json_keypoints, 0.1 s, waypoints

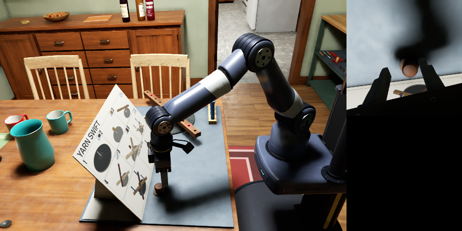R 536 215 74, 1 0 -100, -5 100 0, 50. Base. Camera 470 852 721, 3 -84 -54, -100 0 -6
{"arm": {"points": [534.9, 215.0, 193.9, 538.4, 180.3, 73.9, 534.6, 249.8, 73.9]}, "base": [0.0, 0.0, 0.000]}

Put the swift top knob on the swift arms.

{"arm": {"points": [537.0, 218.6, 193.9, 539.7, 184.2, 73.8, 534.3, 253.5, 74.0]}, "base": [-0.2, 0.0, 0.000]}
